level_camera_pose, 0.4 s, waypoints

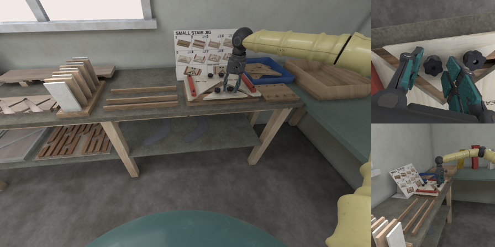R 241 419 697, 0 100 0, -95 0 30, 44. Base. Head -2 45. Camera 493, 0 71 71, 100 0 0
R560605424500600500405500530044 B500500500 E500500

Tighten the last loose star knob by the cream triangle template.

R561605424500600500400500493020
